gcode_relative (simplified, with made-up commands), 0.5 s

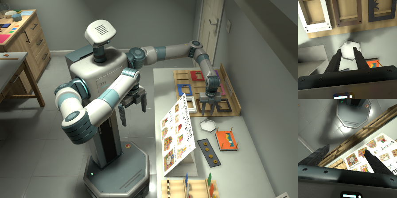R 359 -45 337, 0 0 -100, 0 100 0, 128. L 505 454 97, 1 0 -100, 70 71 1, 43. Base. Camera 1036 -586 1227, -54 52 -67, 71 71 -3

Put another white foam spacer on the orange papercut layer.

T2 G91 G1 X-113.1 Y28.4 Z-6.6 A0.1 B0.0 C-0.5 S43.0
